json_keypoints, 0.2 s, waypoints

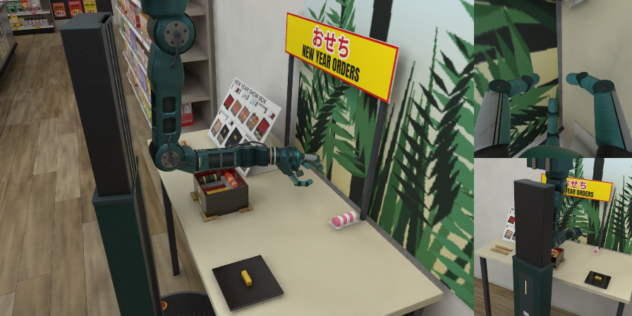R 506 55 119, 80 16 -58, -59 44 -68, 52, tips 0 -34 153, 30 17 153, -30 17 153. Base. Camera 90 -1014 810, 13 86 -49, 99 -16 -2
{"arm": {"points": [410.6, 35.7, 188.9, 527.2, 39.6, 143.3, 485.0, 71.1, 94.6], "thumb": [0.0, -34.2, 152.5], "index": [29.6, 17.1, 152.6], "middle": [-29.6, 17.1, 152.7]}, "base": [0.0, 0.0, 0.000]}

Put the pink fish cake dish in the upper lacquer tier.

{"arm": {"points": [429.1, 6.6, 178.4, 542.5, -2.3, 125.8, 504.0, 42.8, 84.7], "thumb": [0.0, -34.3, 152.5], "index": [29.5, 17.3, 152.6], "middle": [-30.2, 17.1, 153.0]}, "base": [-0.1, 0.0, -0.001]}
